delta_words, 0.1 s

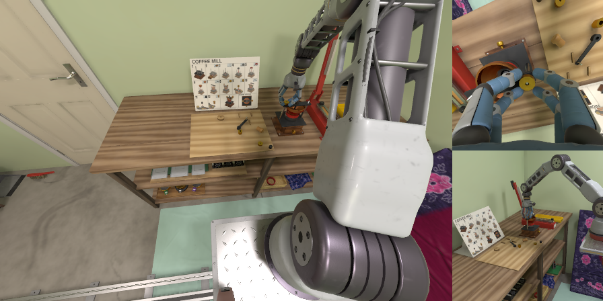R 313 487 662, 0 100 -1, -98 0 19, 16, tips 18 -16 146, 18 17 147, -18 17 147, -18 -16 147. Base. Head -6 54. Camera 672, 0 81 58, 100 0 0

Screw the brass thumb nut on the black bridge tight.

R right 0 ccw 31 open 1i500500500m500500500r500499500 B500500500 E500500
